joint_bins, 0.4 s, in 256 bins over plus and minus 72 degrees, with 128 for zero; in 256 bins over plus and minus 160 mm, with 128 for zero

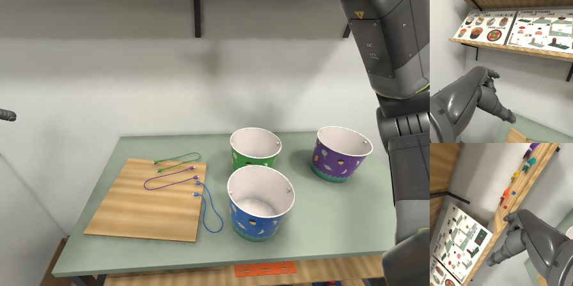R joints 98 53 -40 114 -137 84 -36, 503 -259 618, 82 57 8, 57 -81 -15, 72, tips 15 -12 123, 16 105 124, 6 44 74, -10 40 66, -21 39 60. L joints 67 53 -33 125 37 -64 91, 524 174 430, 62 -63 -46, -77 -40 -50, 72, tips 15 12 123, 15 -106 124, 6 -44 74, -10 -40 66, -22 -39 59. Torso joints 302. Base. Camera 89 -35 567, 72 -33 -61, -40 -92 1

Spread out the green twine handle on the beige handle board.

128 128 128 128 128 128 128 191 128 128 128 128 128 128 128 128 128 128 128 128 128 128 128 136 143 96 129 102 143 114 191 128 128 128 128 128 128 128 128 128 128 128 128 128 128 128 128 128 128 128
